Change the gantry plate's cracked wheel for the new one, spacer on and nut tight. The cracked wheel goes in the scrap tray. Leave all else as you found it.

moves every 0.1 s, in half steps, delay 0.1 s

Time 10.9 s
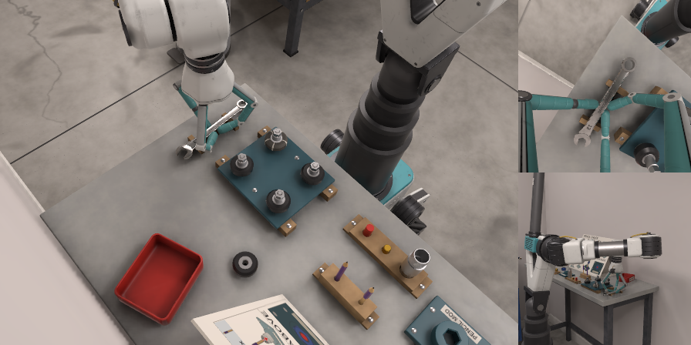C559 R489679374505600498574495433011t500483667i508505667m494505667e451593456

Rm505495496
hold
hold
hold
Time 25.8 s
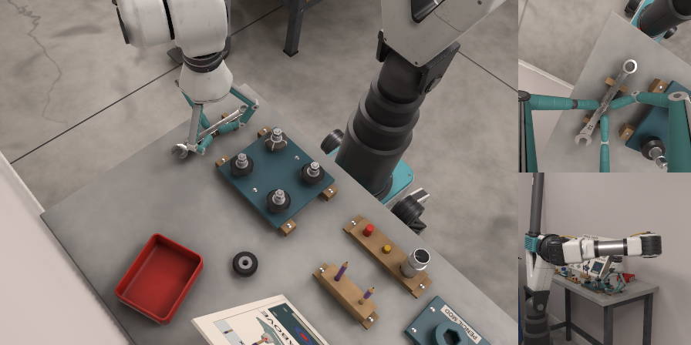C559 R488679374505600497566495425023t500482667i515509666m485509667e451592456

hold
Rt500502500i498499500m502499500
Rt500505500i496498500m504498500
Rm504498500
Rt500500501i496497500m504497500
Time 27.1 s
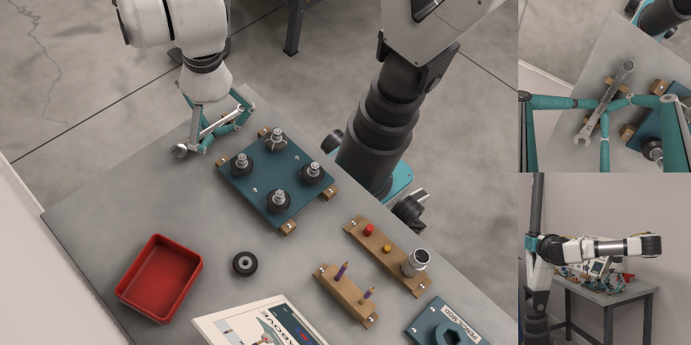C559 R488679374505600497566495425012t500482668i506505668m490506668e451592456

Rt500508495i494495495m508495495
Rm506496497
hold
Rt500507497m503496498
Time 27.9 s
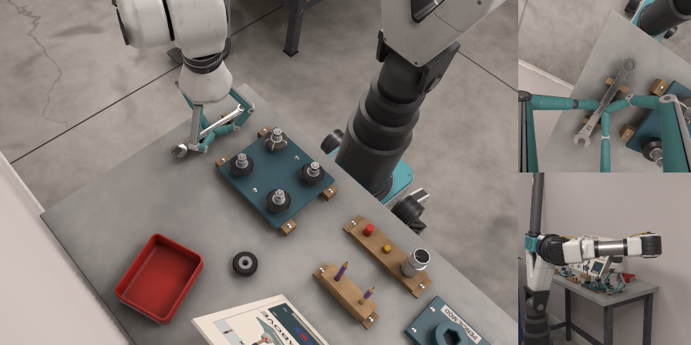C559 R488679374505600497566495425008t500483667i505505666m495505666e451592456

hold
Ri496494497
hold
R504488500500498500500
R506468500500494500500m502495499
R510444503500482502500
R517420507500468504500
R531414516502454506500
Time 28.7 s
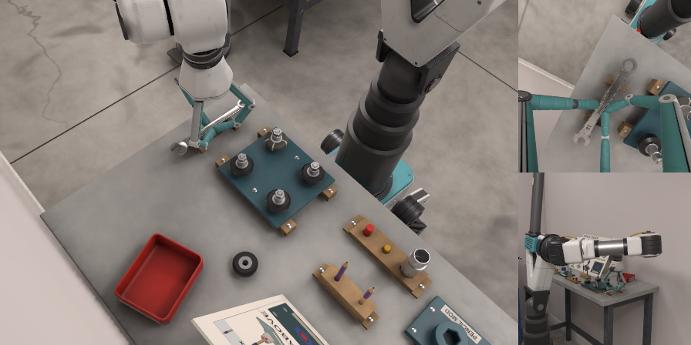C559 R488674374505600497570495428008t500483667i505504667m494504666e451589457

R548424524502448506500
R568446535502444506500e504470502
R589470547502440506500e505476492
R604486556504436506500e501484484
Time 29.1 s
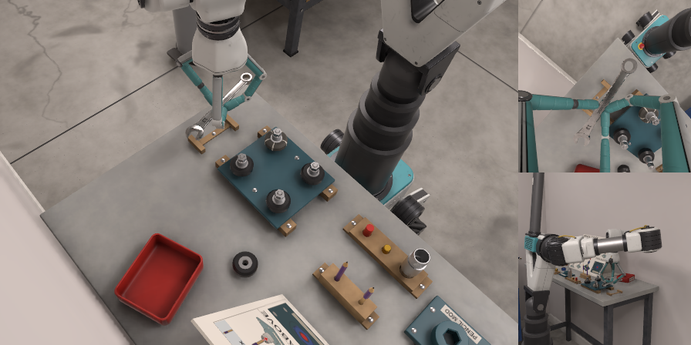C559 R496663378502600498587498451008t500483667i505504667m494504666e452584456

R610496558504436506500e500486476
R600504556504442504500e502490470
R581514544504452502500
R558518532504464502500
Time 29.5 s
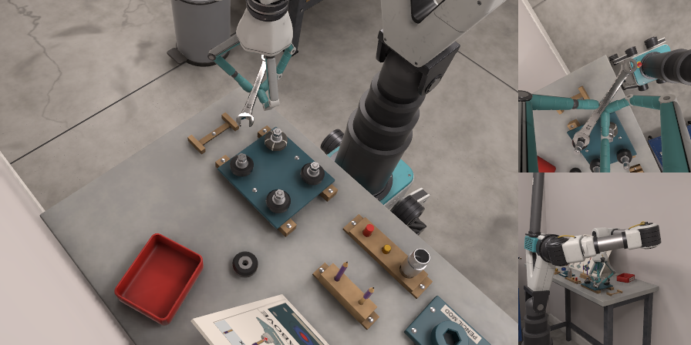C559 R512663387498600500598501483008t500483667i505504667m494504666e453581450

R535514517502478500500t500508496i497493497m501496499
hold
hold
hold
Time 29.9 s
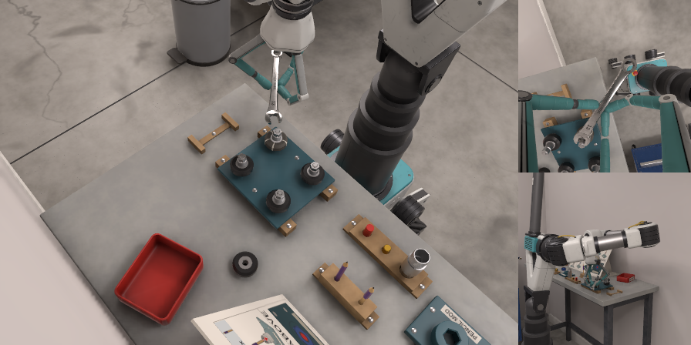C559 R517665390498600501600502495008t500483667i505504667m494504666e453582447

hold
hold
R502498500
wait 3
R504500500
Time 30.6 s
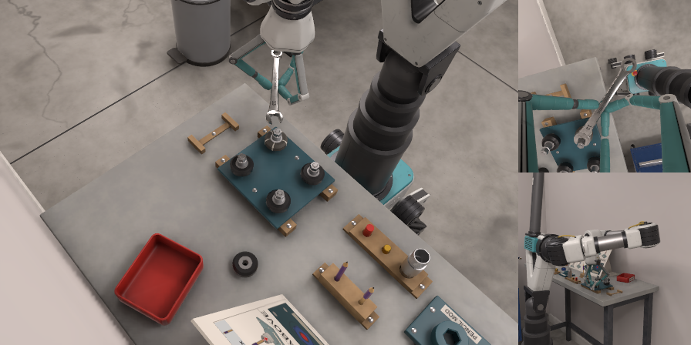C559 R517665390498600501600502496008t500483667i505504667m494504666e453582448

R504504498498500502500
R506508498t500508495i496493496m500496499
R506510496496500500500
R506510496
R506508494498500500500
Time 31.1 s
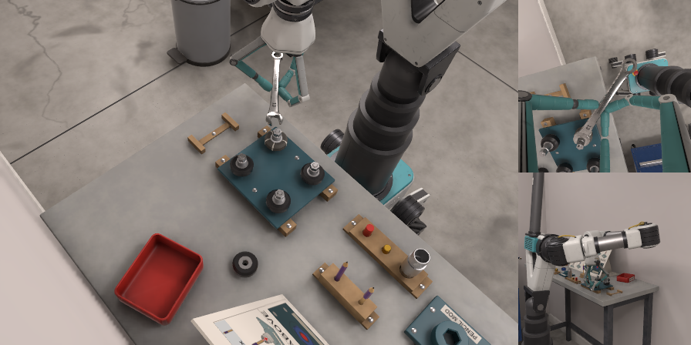C559 R517667390498600499600502495008t500483667i505504667m494504666e453583447

R505504492
R505502490
R505500488
R505500488
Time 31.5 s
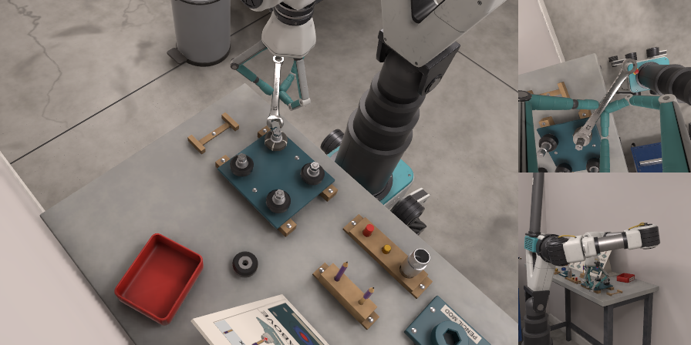C559 R518668389498600499600502496008t500483667i505504667m494504666e453583446

R505498488
R503498486
R503500486
R503500486
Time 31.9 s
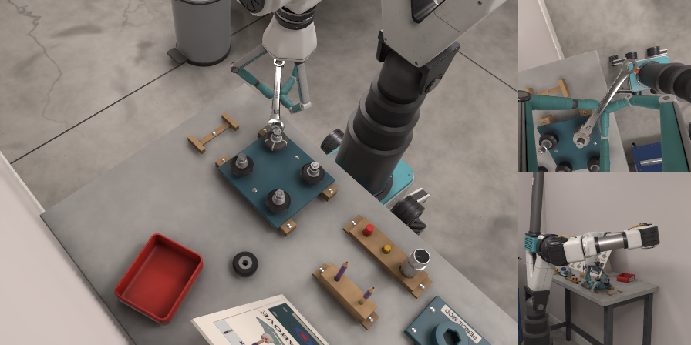C559 R518668387498600499600502495008t500483667i505504667m494504666e453583444

R505500486
hold
hold
hold
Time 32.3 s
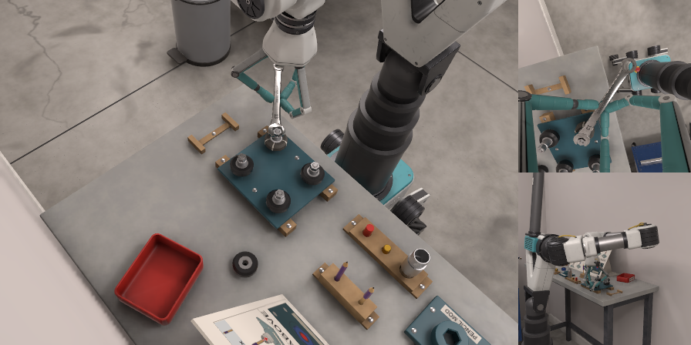C559 R518669385498600499600502496008t500483667i505504667m494504666e453583442

hold
R500498498500496500500
R498498498500492500500
R492498499500486500500t500508496m500495500
R490498499500480500500
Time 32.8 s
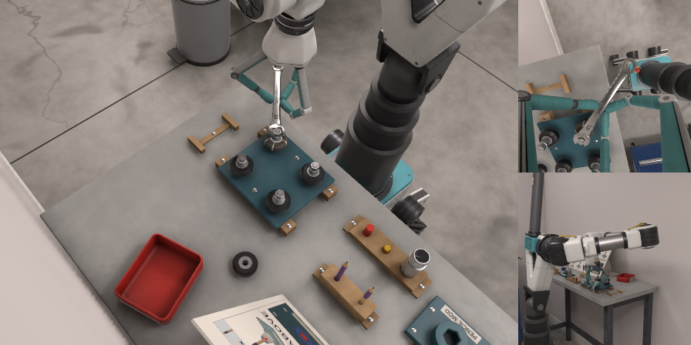C559 R518669385498600499600502499008t500483667i505504667m494504666e453584443

R486498499500476500500
R484498499500472502500
R478498496500468502500
R474498494500464502500
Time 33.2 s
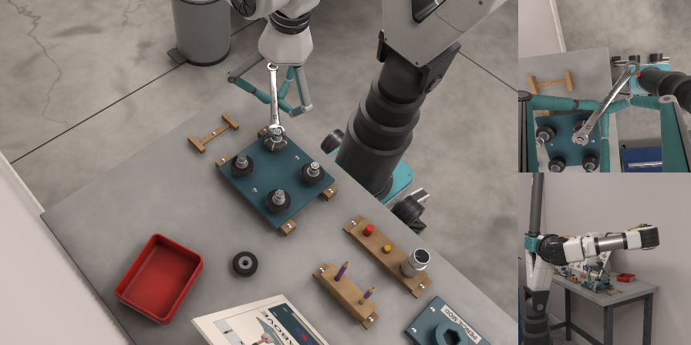C559 R516669385498600498599502514008t500484667i504505667m493505667e452585445

R470498494500462500500
R469498492500458500500e497506534
R469498490500456500500e498504532
R471498486500454500500
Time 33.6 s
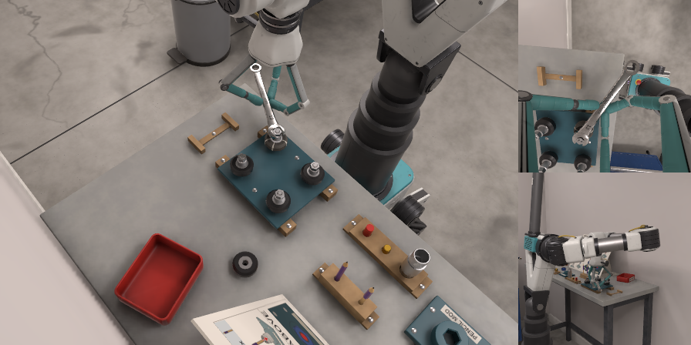C559 R511669384499600498592502538008t500484667i504505666m493505667e452586449

R473498484500454500500
R473496484500454500500
R477496484500454500500
R481496485500456500500
